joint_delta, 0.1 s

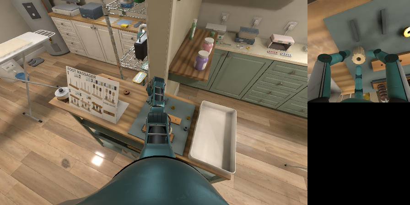R joints -5 46 46 17 -56 152, 674 80 69, 0 0 -100, -88 -47 0, 49, tips 0 -33 153, 29 17 152, -28 16 152. Torso joints 740. Base. Camera 104 9 787, 60 7 -79, 12 -99 0

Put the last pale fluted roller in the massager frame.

R502507446517546478500t500500500i500500500m500500500
